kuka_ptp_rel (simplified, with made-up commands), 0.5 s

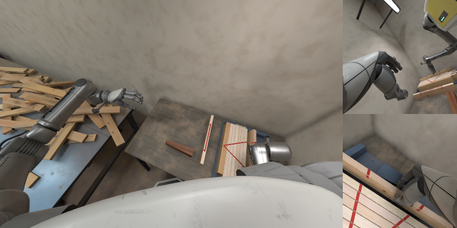R joints -29 13 19 122 3 -97 104, 213 -544 84, 26 22 -94, -47 -82 -32, 14, tips 16 36 134, 24 66 136, 6 65 135, -12 64 131. L joints 38 44 -34 85 145 -73 -81, 557 101 323, -21 -77 -60, 10 60 -80, 63, tips 12 -11 134, 25 -90 135, 6 -90 136, -11 -90 131. Torso joints 923. Base. Head -10 54. Camera 126 -13 804, 57 -10 -81, -18 -98 0

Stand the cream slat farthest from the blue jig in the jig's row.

R: PTP_REL {A1 0.85, A2 0.43, A3 0.37, A4 -4.49, A5 4.37, A6 4.80, A7 0.32}
R: GRIP(0.0)
R: SET_thumb({thumb_x -1.0, thumb_y 0.0, thumb_z 0.0})
L: PTP_REL {A1 0.05, A2 -0.03, A3 0.00, A4 -0.10, A5 0.01, A6 -0.05, A7 0.00}
L: GRIP(62.1)
